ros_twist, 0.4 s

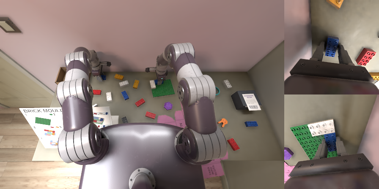R 534 -123 25, 0 0 -100, 99 16 0, 30. L 574 307 19, 0 -1 -100, -100 1 0, 46. Base. Head 0 63. Camera 7 1 846, 45 0 -89, 0 -100 0

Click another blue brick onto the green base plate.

right_twist: {linear: {x: 0.000, y: 0.000, z: 0.000}, angular: {x: 0.00, y: 0.00, z: 0.00}}
right_gripper: {position: 0.020}
left_twist: {linear: {x: 0.000, y: 0.000, z: -0.001}, angular: {x: 0.00, y: -0.02, z: 0.02}}
left_gripper: {position: 0.020}
cmd_vel: {linear: {x: 0.000, y: 0.000}, angular: {z: 0.000}}
head: {pan: 0.00, tilt: 0.00}
